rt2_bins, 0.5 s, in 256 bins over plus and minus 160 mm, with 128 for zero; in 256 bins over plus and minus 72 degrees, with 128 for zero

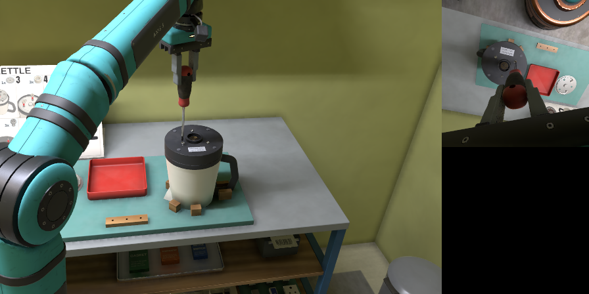R 377 -474 403, 0 0 -100, -6 100 0, 31. Base. Camera -412 10 811, 67 -51 -54, -57 -82 7

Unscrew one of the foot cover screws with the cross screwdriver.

0 129 130 128 128 128 25 205 128 128 128
